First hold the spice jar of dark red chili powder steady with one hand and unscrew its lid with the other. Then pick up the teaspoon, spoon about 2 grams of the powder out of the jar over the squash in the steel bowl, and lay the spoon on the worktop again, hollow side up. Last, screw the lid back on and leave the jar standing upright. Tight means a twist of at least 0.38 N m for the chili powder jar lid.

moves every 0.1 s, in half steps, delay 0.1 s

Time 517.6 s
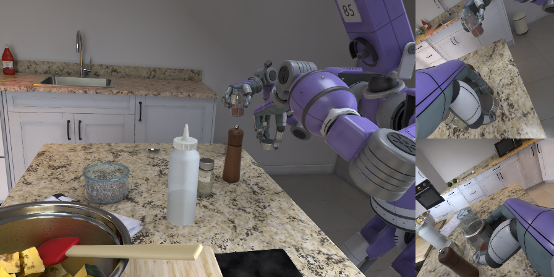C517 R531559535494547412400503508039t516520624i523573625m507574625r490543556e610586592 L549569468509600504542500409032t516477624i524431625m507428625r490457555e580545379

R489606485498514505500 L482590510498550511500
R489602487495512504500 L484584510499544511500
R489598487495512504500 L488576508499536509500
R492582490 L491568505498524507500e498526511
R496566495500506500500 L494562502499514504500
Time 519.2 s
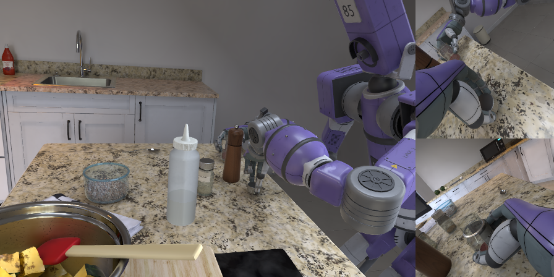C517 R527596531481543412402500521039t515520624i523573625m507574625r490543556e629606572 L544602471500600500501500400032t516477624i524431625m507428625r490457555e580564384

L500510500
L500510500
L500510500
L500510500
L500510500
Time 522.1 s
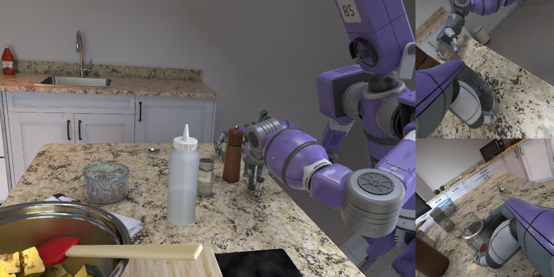C517 R527599531481543412402500521042t514518624i525574626m507575626r490543556e630607572 L544605471500600500501500400035t516479625i526431626m506428625r490457555e580566385

Rt500499500m500502500 Lt500501500i500498500m500498500
Rt500498500i500503500m500503500 Lt500502500i500497500m500497500
Rt500491500i499508500m500508500r500499504 Lt500509499i499492500m500491500r500502504
Rt501489500i499512500m500511500r500499505 Lt499509500i499490500m500490500r500501505
Rt501492500i499508500m500507500r500499506 Lt499506500i499493500m500493500r500501506
Rr500499506 Li499496500m500499500r500501506
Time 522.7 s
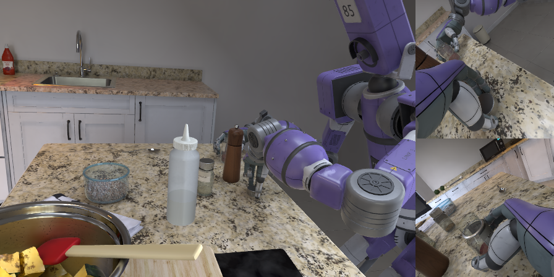C517 R527599531481543412402500521058t514510624i525582626m507584626r490542559e630607572 L544605471500600500501500400051t516487624i525422626m506419625r490458558e580566385

Rr500499505 Li499499500m500502500r500501505
Lr500501504
Rt500501500 Lr500501502
Rr500500501 Lt500499500
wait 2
R503490514
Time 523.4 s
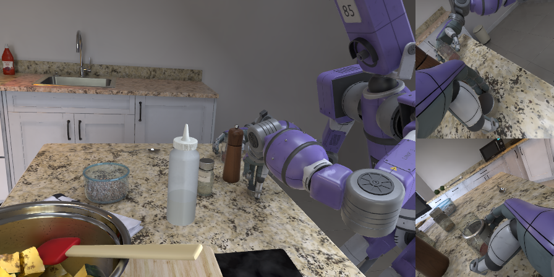C517 R527599531481543412402500521064t515507624i524586626m507587626r490541566e630607572 L544605471500600500501500400054t515488624i524419626m506418625r490460566e580566385

R506478530
R510466543
R510456549t500503500i500498500m500497500
R504442537502502499500t500509500i500492500m500491500 L500498500
R498430518505506496500t500512500i500489500m500488500 L500496500
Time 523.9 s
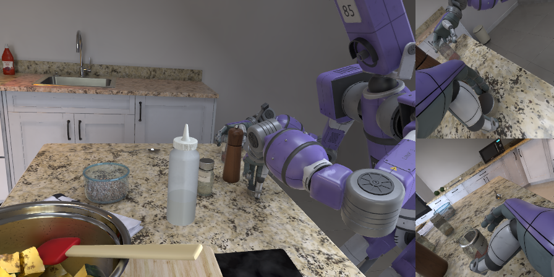C517 R528592539480543412402499522064t515508624i524586626m507587626r490541566e630603577 L544605471500600500501500400054t515488624i524419626m506418625r490460566e580566385

R488414489511510494500t500511500i500488500m500487500 L500496500
R480406467514512491500t500510500i500488500m500488500e426452550 L500496500
R476404455514512491500t500508500i500494500m500494500 L500494500
R476402453514512491500t500502500i500495500m500495500 L500492500
R479408456512512492500t500503500 L500492500
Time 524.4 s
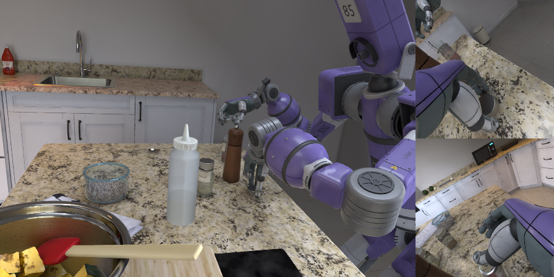C517 R525570536476553419405503530032t515523624i524569626m507569626r490541566e615591589 L544603471500600500501500400054t515488624i524419626m506418625r490460566e580565385

R479412458512512492500i499497499m500497499 L500492500
R481428464511510494500t499500500i500499500m500500499 L500494500
R483450476509508495500t500502500e460388524 L500496500
R484462484506508494500t500501500e468416511 L500496500
R483462487505508496500e451460487 L500496500
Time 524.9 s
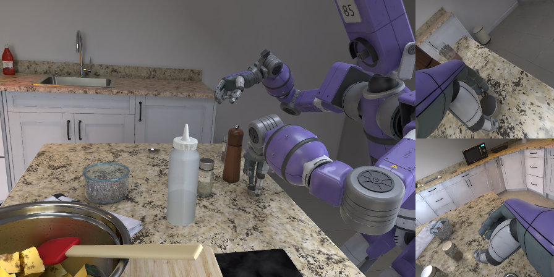C517 R519551526473563428408505539027t515525624i524567625m507567625r490541566e596560601 L544602471500600500501500400054t515488624i524419626m506418625r490460566e580565385

R483460482505506496500 L500496500
R473462477510508492500 L500496500
R457454474516514490500 L500492500
R447452469520518489500 L500490500
R445464474520518489500e413452426 L499488498
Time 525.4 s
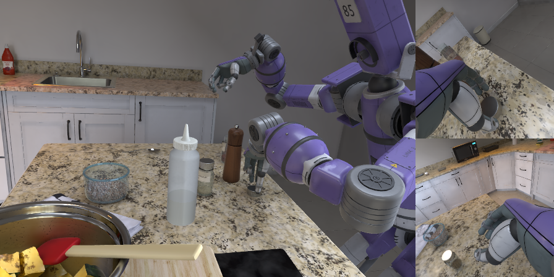C517 R512540522471571436413508548027t515526624i524567626m507568625r490541566e575554591 L544600471500600500501500400054t515488624i524419626m506418625r490460566e579564385

R444480483520516489500e444446447 L500486500
R442498492520516489500e464448462 L500486500
R434512497521518488500e471448465 L501484502
R423534503521520488500e473462463 L500484500
R415550512521520487500 L500484500
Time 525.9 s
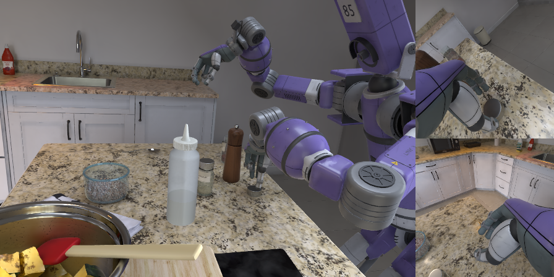C517 R497537519472585455422507562026t515526624i524567626m507568625r490541566e560541577 L544597471500600500501500400054t515488624i524419626m506418625r490460566e579562384

R420566519519518487500 L500486500
R427574523518516490500 L498482501
R435582526515514493500 L500484500
R438586528513512494500 L500486500
R440586529513510494500 L500490500
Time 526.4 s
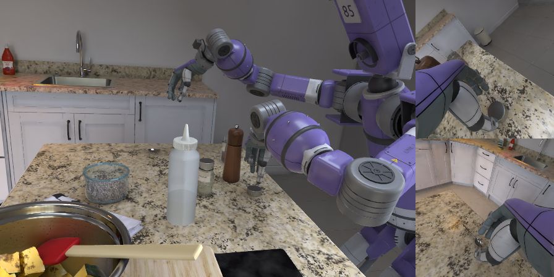C517 R477554525477594475434504575026t515526624i524567626m507568625r490541566e553541567 L544592471500600500501500400054t515488624i524419626m506418625r490460566e578560385

R441590531513510494500 L500490500
R440588529513510494500 L500490500
R440588529513512494500 L500490500
R440590529511512494500 L500490500
R443584526511510494500 L500492500
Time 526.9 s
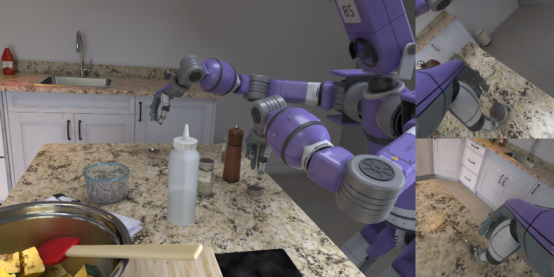C517 R461577533482598488442499581026t515526624i524567626m507568625r490541566e549546556 L544590471500600500501500400054t515488624i524419626m506418625r490460566e577559385

R453574522509508495500 L500492500
R467558514506504498500 L500494500
R477552508504502499500 L500494500
R486548503 L500496500
R491542499 L500496500
